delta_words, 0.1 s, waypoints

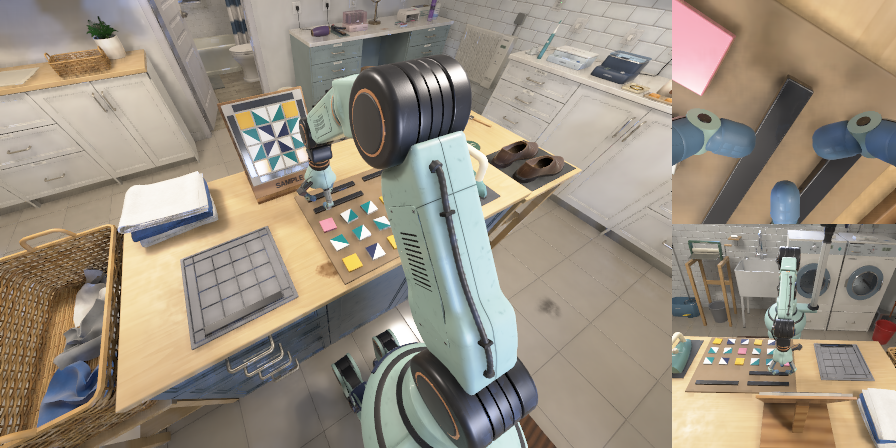R -48 555 524, 0 100 0, -46 0 89, 37, tips 0 -27 133, 23 14 132, -22 14 132. Base. Camera 601, 0 79 61, 100 0 0

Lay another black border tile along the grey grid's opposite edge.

R right 39 down 12 away 21 ccw 1 open 1t500499500i499500500m500500500 B499500500
